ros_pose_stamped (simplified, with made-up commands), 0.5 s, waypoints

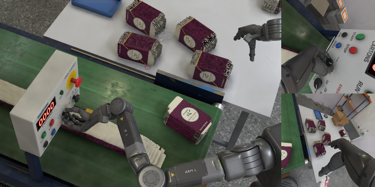R 437 6 1226, 0 0 -100, 100 0 0, 96, tips 15 -12 123, 21 106 124, 4 106 125, -13 107 122, -28 104 102. L 481 722 1055, 71 70 0, 36 -37 86, 25, tips 16 -25 124, 21 -66 126, 4 -65 125, -12 -59 122, -28 -61 109. Camera -478 920 2491, 53 -28 -80, -38 -92 7
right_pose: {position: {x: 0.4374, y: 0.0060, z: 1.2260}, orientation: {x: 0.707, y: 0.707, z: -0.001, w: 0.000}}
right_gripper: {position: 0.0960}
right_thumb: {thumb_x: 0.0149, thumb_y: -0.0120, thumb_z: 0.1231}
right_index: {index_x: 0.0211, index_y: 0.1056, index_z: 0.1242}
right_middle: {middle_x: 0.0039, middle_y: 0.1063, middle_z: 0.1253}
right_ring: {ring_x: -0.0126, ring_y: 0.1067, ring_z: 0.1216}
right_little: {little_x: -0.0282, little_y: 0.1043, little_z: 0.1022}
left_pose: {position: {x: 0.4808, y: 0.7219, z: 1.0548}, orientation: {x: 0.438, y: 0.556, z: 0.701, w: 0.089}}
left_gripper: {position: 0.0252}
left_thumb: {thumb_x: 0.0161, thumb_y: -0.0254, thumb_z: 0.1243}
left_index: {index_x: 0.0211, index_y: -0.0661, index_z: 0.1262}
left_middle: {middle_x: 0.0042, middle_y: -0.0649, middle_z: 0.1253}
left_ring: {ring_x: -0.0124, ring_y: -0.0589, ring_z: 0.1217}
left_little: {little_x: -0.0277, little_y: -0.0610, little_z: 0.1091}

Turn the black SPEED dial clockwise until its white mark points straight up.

right_pose: {position: {x: 0.4370, y: 0.0058, z: 1.2262}, orientation: {x: 0.707, y: 0.707, z: 0.000, w: 0.000}}
left_pose: {position: {x: 0.4804, y: 0.7212, z: 1.0544}, orientation: {x: 0.475, y: 0.522, z: 0.707, w: 0.037}}
left_gripper: {position: 0.0099}
left_thumb: {thumb_x: 0.0169, thumb_y: -0.0468, thumb_z: 0.1181}
left_index: {index_x: 0.0202, index_y: -0.0520, index_z: 0.1217}
left_middle: {middle_x: 0.0047, middle_y: -0.0593, middle_z: 0.1234}
left_ring: {ring_x: -0.0124, ring_y: -0.0595, ring_z: 0.1217}
left_little: {little_x: -0.0276, little_y: -0.0612, little_z: 0.1091}
